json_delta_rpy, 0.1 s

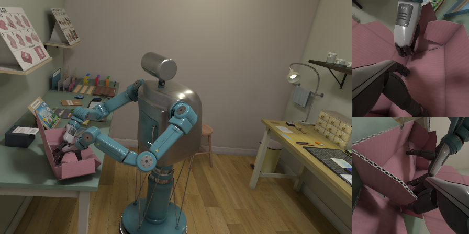R 616 -95 839, 57 -20 -80, 31 95 -2, 0, tips 13 42 124, 22 53 125, 4 54 124. L 588 25 815, 3 -1 -100, -71 70 -3, 96, tips 15 11 122, 21 -105 124, 4 -106 125. Base. Camera 912 1225 1570, -57 -74 -34, -81 56 16

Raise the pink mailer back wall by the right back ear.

{"right": {"position": {"x": 0.2, "y": 2.2, "z": -2.4}, "rotation": {"roll": 0.6, "pitch": 0.6, "yaw": -2.6}}, "left": {"grip": 0.91}}
